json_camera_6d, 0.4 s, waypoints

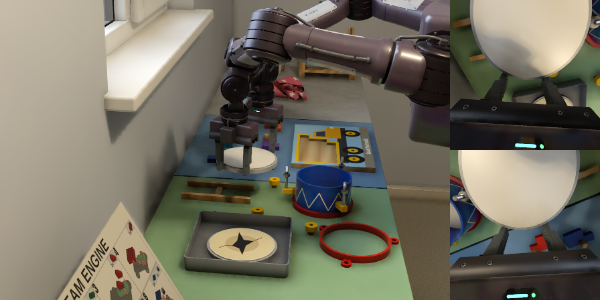R 92 -9 1766, -1 93 38, -90 -18 41, 60. L 20 43 1630, -2 93 36, 89 18 -41, 60. Base. Camera 745, 1 -93 -36
{"right": {"position": [0.092, -0.009, 1.766], "rotation": [-0.445, 0.334, -0.831, -0.896, -0.175, 0.409], "gripper": 0.060}, "left": {"position": [0.020, 0.043, 1.630], "rotation": [0.446, -0.312, 0.839, 0.895, 0.175, -0.411], "gripper": 0.060}, "base": [0.000, 0.000, 0.000]}

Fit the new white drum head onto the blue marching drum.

{"right": {"position": [0.174, -0.017, 1.741], "rotation": [-0.462, 0.323, -0.826, -0.887, -0.176, 0.428], "gripper": 0.060}, "left": {"position": [0.100, 0.033, 1.612], "rotation": [0.462, -0.315, 0.829, 0.887, 0.175, -0.428], "gripper": 0.059}, "base": [0.000, 0.000, 0.000]}
